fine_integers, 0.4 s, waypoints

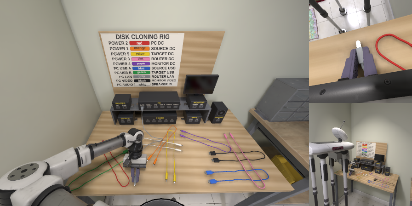R 462 146 16, -55 -8 -83, -14 99 0, 12. Base. Camera 254 14 677, 78 13 -61, 16 -99 0
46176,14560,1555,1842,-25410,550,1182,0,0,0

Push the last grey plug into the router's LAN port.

46488,14680,1659,1832,-25492,657,2682,16,1,-1
